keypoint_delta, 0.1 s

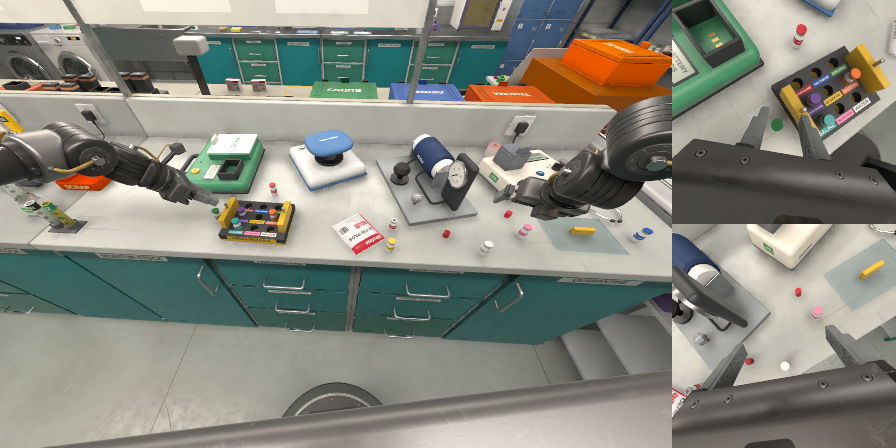R 456 400 405, 25 80 55, 91 0 -41, 110. L -371 472 512, 43 82 38, 66 0 -75, 42. Base. Camera 577, 0 76 65, 100 0 0

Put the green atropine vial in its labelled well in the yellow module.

R500500500 L496513500500501500500501501 B500500500
